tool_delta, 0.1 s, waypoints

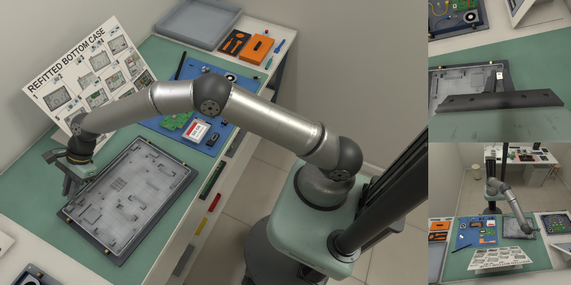R -415 812 389, -37 79 -50, -81 -1 58, 14. Base. Camera 891, 1 82 58, 100 -1 0

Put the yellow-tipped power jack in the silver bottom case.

R504502532502499499486 B500500500
